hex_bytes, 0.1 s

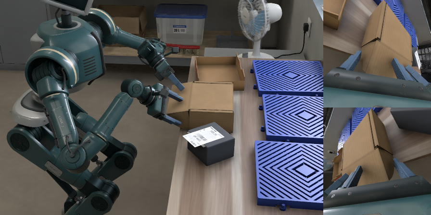R 45 881 1515, 75 60 27, -10 51 -85, 89. L 65 882 1691, 65 60 -46, -11 -53 -84, 88. Base. Camera 948, -1 50 87, 100 2 0

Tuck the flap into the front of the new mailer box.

8007FF8007ED8007EA32D8057FF7FD80080080033C800800800
